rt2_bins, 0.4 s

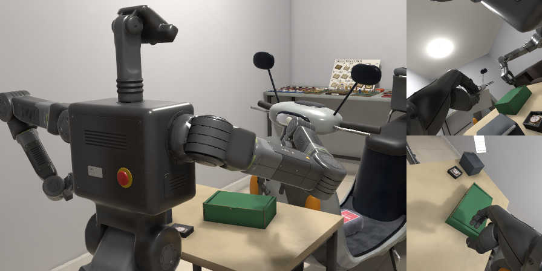R 492 -140 892, 3 -10 -99, -19 98 -10, 30, tips 15 24 124, 24 69 125, 6 69 125, -10 40 66, -21 39 60. L 195 238 965, 73 -51 -45, -37 25 -89, 0, tips 15 -42 123, 23 -53 125, 6 -53 125, -10 -42 57, -22 -41 52. Base. Camera -787 -795 1407, 79 58 -22, 58 -81 -4

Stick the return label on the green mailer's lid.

0 128 128 128 128 128 128 176 128 128 128 128 128 128 128 128 128 128 128 128 128 128 128 151 108 127 131 131 103 255 128 128 128 128 128 128 128 128 128 128 128 128 128 127 127 128 128 128
